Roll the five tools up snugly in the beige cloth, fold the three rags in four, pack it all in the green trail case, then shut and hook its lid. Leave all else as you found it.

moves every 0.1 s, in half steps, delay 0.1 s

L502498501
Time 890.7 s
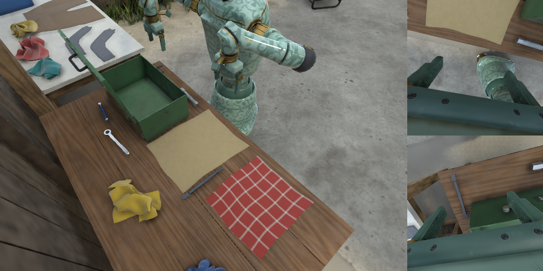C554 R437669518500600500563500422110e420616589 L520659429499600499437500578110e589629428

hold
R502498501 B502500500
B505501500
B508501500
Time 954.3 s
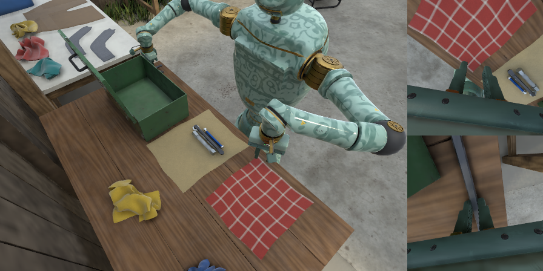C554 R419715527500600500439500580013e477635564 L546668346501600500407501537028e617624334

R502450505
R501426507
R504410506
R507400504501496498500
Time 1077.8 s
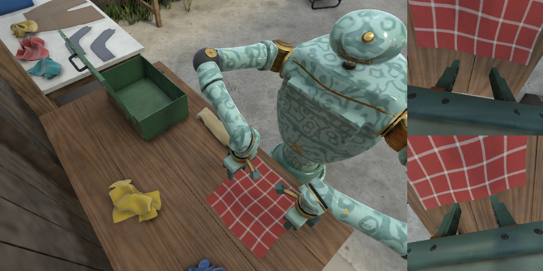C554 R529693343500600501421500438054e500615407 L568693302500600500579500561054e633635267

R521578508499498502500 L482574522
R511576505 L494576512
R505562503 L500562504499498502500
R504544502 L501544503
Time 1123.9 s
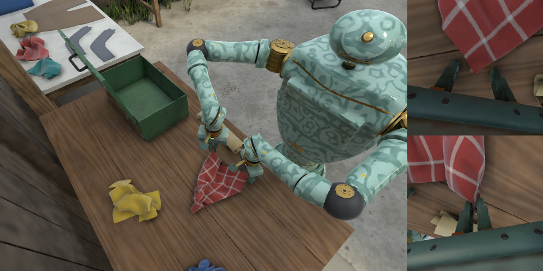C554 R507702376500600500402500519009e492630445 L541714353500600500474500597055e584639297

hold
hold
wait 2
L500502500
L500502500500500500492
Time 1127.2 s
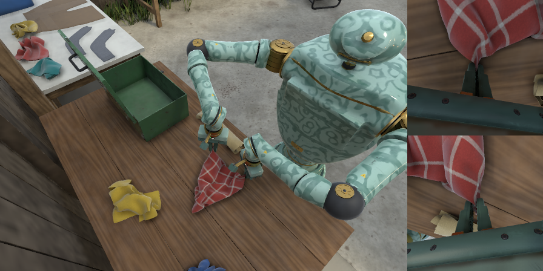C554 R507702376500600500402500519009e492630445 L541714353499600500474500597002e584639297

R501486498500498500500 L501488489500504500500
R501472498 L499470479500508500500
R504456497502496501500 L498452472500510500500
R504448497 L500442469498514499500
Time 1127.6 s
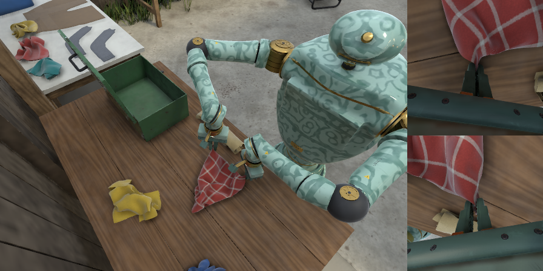C554 R507698375500600500402500518009e492629446 L540710350499600500478499598002e585637296

R504446496500496500500 L500438464498514499500
R504446496500494500500 L500438464501514498500
R504446496 L502438465501514498500
R503444495500496500500 L504438466498514499500
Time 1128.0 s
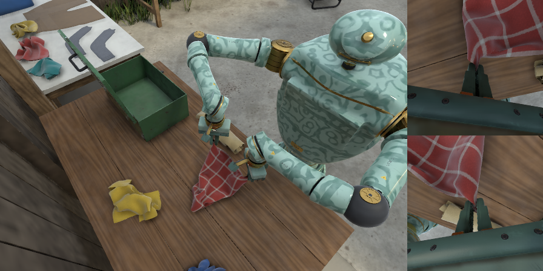C554 R507687374500600500401500515009e493623445 L540697342500600500488500599002e589629291

R502444492 L504438466498514499500
R500446491500498500500 L506438465501512498500
R499446488 L508438462501512498500
R499446488500498500500 L508436462500512500500
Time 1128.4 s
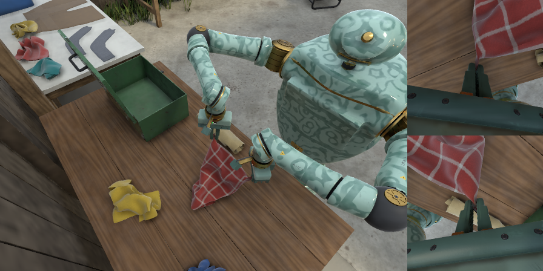C554 R507675373500600500401500513009e494617445 L541684335500600500498500600002e594621287

R499446493 L507436463500512500500
R500446496500496500500 L508436466500510500500
R501446498 L507436472498510499500e519472494
R502446501502500501500 L508436479498510499500
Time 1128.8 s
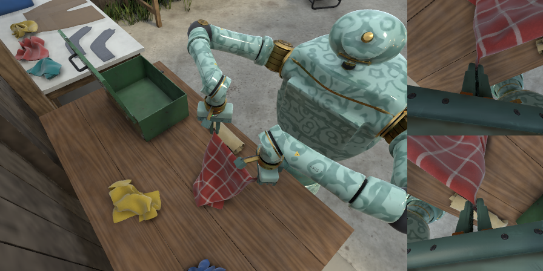C554 R507663371500600499401500511009e495611443 L543670327499600501507499600002e600614283

R502446505 L507436486498506499500
R503446508 L509434491
R504446509 L511432496497500496500
R504446509 L513432497
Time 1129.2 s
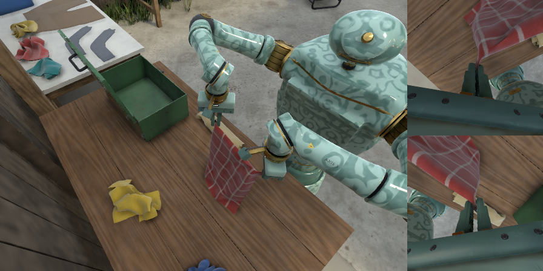C554 R508652371500600500401500511008e497606443 L544656326499600501511499599002e604607283

R504450509 L512438499
R505456512 L513444500
R505464512 L513454502
R504472511 L511464501498498499500
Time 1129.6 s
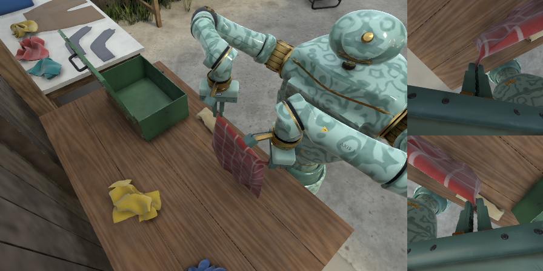C554 R510642372500600499401500511008e499600443 L546643327500600501512499599002e606598286

L507482499
R498496504
L503502495
hold
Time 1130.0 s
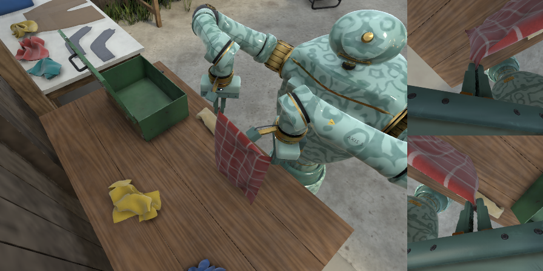C554 R511639373500600500401500510008e500598444 L547639327500600501512499599002e608594287

hold
hold
hold
hold
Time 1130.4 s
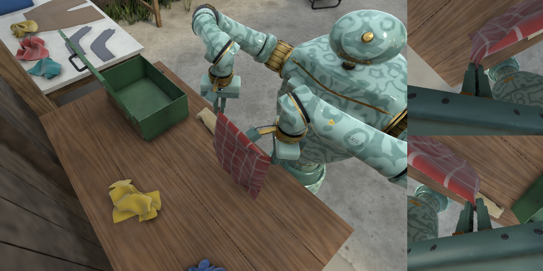C554 R511639373500600500401500510008e500598443 L547639327500600501512499599002e608594287

hold
hold
hold
hold
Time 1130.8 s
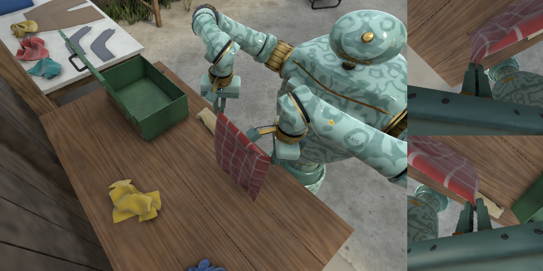C554 R511639373500600500401500510008e500598443 L547639327500600501512499599002e608594287

hold
hold
hold
hold
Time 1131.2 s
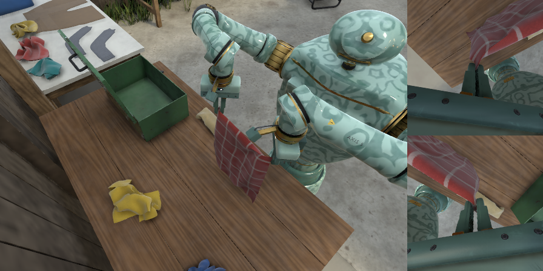C554 R511639373500600500401500510008e500598443 L547639327500600501512499599002e608594287

hold
hold
hold
hold
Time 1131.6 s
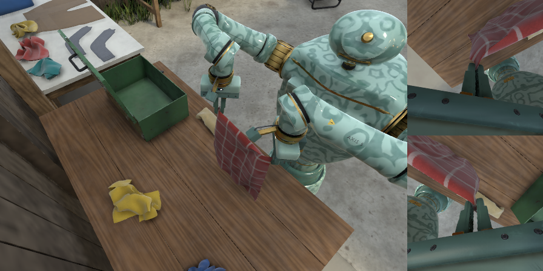C554 R511639373500600500401500510008e500598443 L547639327500600501512499599002e608594287

hold
hold
hold
hold
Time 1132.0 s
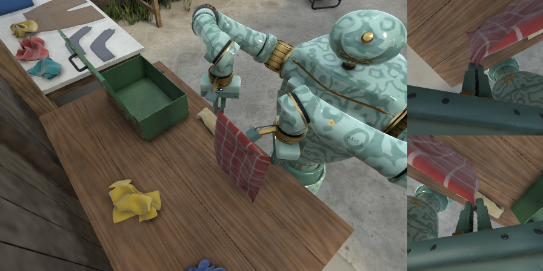C554 R511639373500600500401500510008e500598443 L547639327500600501512499599002e608594287

R511510510 L516510504496498498500
R523520516 L529520510
R528530516e496510512 L529530510496498498500
R521538511 L521538506496498498500
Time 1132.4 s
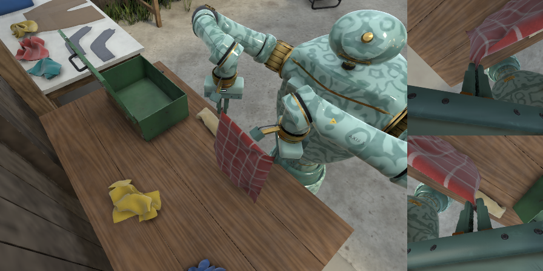C554 R514642374500600500401500511008e500599444 L550642329500600500512500599002e609594286

R504544500502502501500 L504546496
R487546491 L488548483
R472544484 L477544475
R466536478 L472536472
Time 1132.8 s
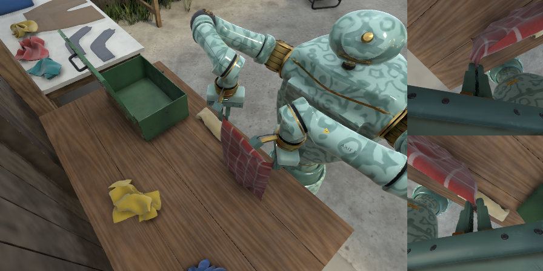C554 R514651373500600500401500511008e498603444 L550651328500600500511500599002e608599284

R461528476 L467528468
R460522473 L464522464e480530499
R456518471 L461518462
R453516469 L461518462496498498500
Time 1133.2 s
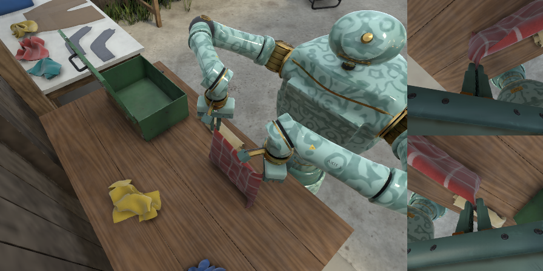C554 R507656367500600500401500511008e497606440 L542656322500600500511500599002e604605283

R455516470 L463518463
R457520474 L466522465
R461526476 L468528466
R463532477 L468534466
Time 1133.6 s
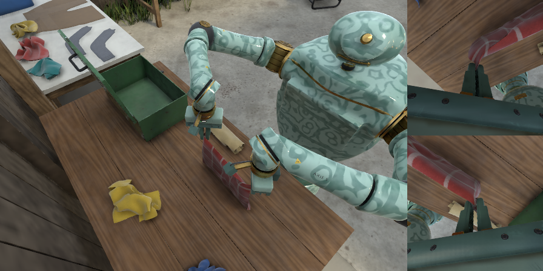C554 R498660360500600500401500511008e496608433 L534659315501600500511500599002e600610285

R462536478 L472538468
R463538481 L473540469
R464540482 L473540469
R465542480 L473542469
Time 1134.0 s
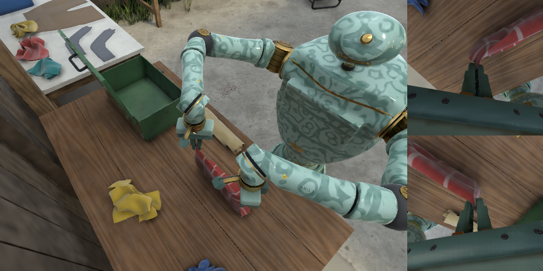C554 R491667354501600500401501511008e495611428 L527667309501600500511500599002e596616286

R464542482 L473542469
R464540482 L475540469
R464538482 L475540469
R466540483 L475540469
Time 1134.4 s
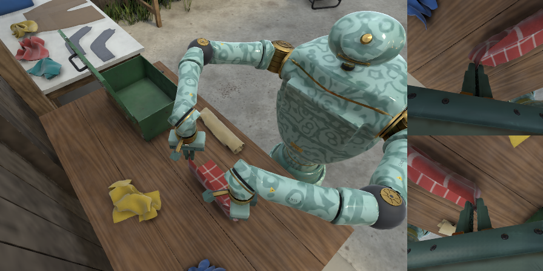C554 R485675349501600500401501511008e495616422 L521675304501600500511500599002e592623288

R467538486 L479538471
R470534489 L482534473
R475528492 L487530478
R479522496 L491522482
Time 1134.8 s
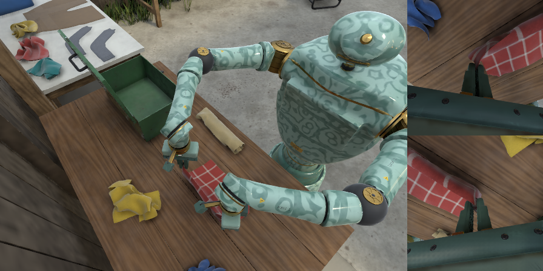C554 R479683345501600500401501511009e496621416 L515682300500600501511499599002e588628292

R486514502 L497514487
hold
L505502491
hold
hold
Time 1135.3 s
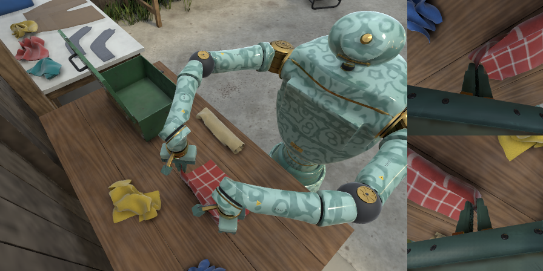C554 R478685344501600500401501511009e496623414 L514684299500600500511500599002e586630293

hold
R505504516 L514506503
R518508522 L524510514
R529514531503502504500 L530516524
R536520536 L537520530
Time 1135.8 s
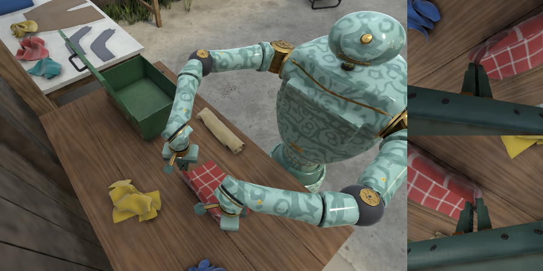C554 R480685345500600500401500511008e495623416 L516685301500600500511500599002e588630291

R537526537 L541526530
R536528534 L542530528
R535532533 L540534527
R533538532 L538538526
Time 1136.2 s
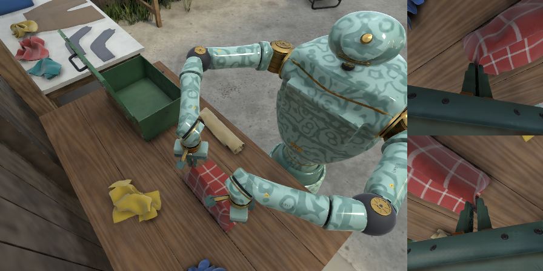C554 R488690352499600500401499511008e494624423 L523690307500600499511501599002e593632286

R531542531 L535540524
R529542531 L534542522498498499500
R528544528 L532544521
R525544526 L530544520
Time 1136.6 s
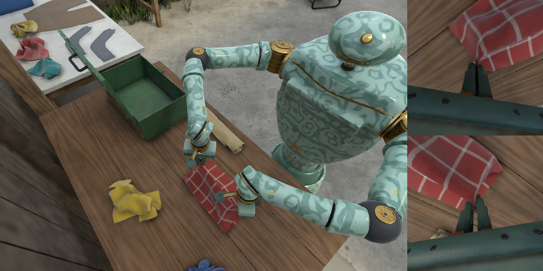C554 R495698357499600500401499511008e492628429 L530698313500600499511501599002e596635283

R519538521 L524538514
R512528515 L518528509
R506516510 L510516503
hold
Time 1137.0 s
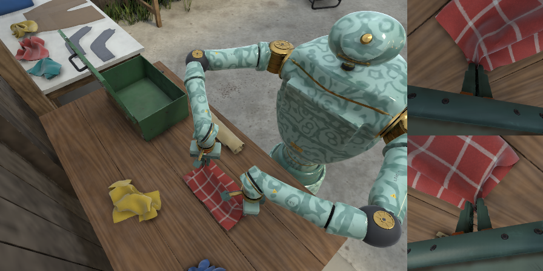C554 R499706361499600500401499511009e492632431 L535705316500600499510501599002e598639282

hold
hold
R502500505 L504502502
R504500504 L504502506
R508500502 L503502508498500499500
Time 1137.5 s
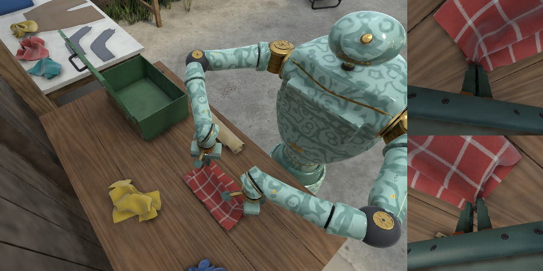C554 R500706361499600500401499511009e492633431 L535706317500600499510501599002e598640282

R511500501 L502500510
R511500501 L503500513500500500500
R512498499 L502500514
R510498498499500497500 L501500512
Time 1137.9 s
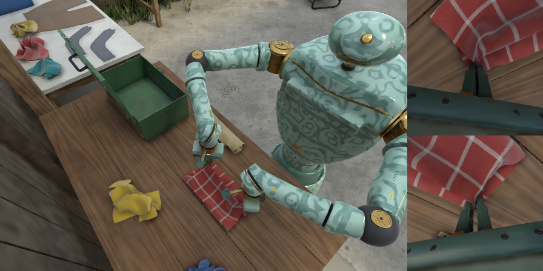C554 R501706361499600501401499512009e492633431 L535706318500600499510501599002e597639283

R507498499 L500500509
hold
L501498503
R502500501
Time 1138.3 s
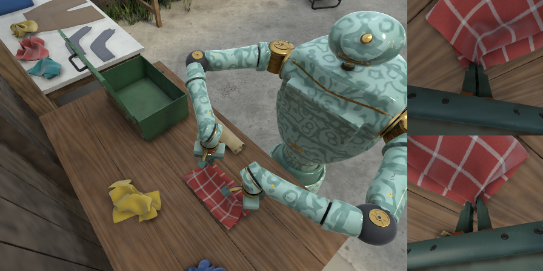C554 R503706361500600500401500512009e492633430 L535706320500600499510501599002e596639284

hold
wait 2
R503500508 L509500500
R504504513 L516502499502502501500
R505508516499498502500 L520506501
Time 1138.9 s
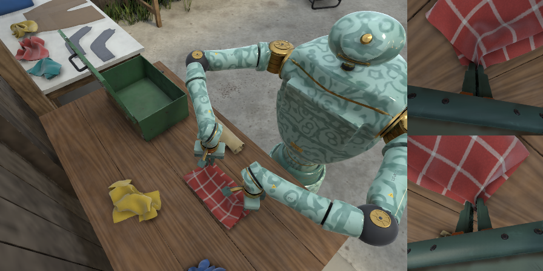C554 R503706362500600500401500512009e492633431 L536706320500600499511501599002e597639283

R507510517 L519510503
R508514515 L515516505
R508518511 L512518506
R508518506 L509516505
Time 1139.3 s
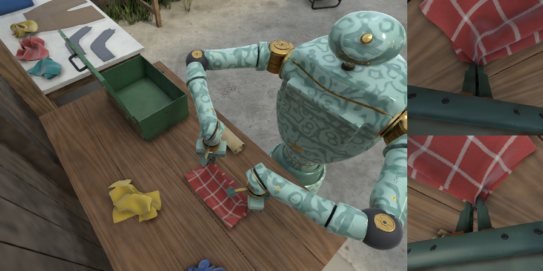C554 R504709365499600500401499511009e492634434 L539709321500600500511500599002e599641281

R504512504 L505514503
R501506503
hold
L501498498500500500500
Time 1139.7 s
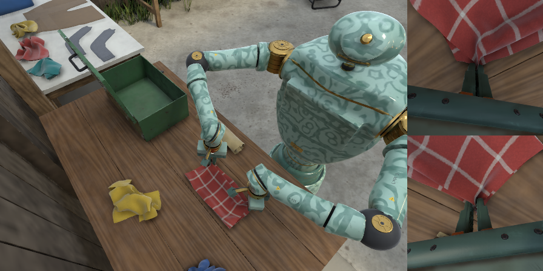C554 R505712365499600500401499511009e492636434 L540711322500600500511500599002e599643282

hold
R502500501500500500522 L503500499500500500526
hold
hold
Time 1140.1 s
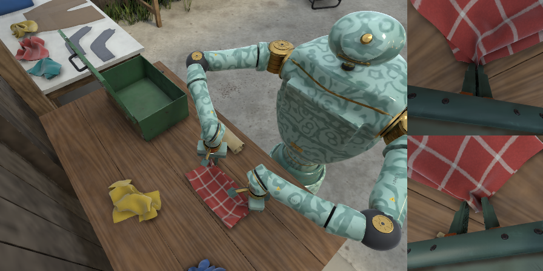C554 R505712365499600500401499511031e492636434 L540711321500600500511500599016e600643281

hold
hold
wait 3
R503486508500502500500 L507486499500498500500
R503470515501504498500 L513470497500494500500
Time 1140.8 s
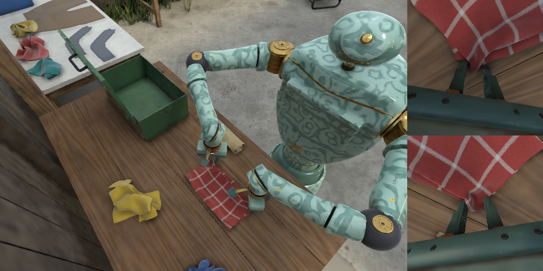C554 R505712365499600500401499511031e492636434 L541711321500600500511500599028e600643281

R500460518501508498500 L517460497500490500500
R494456517500512500500 L519458498500488500500
R487458516500516500500 L520460501500484500500
R482460513500518500500 L519462503500482500500
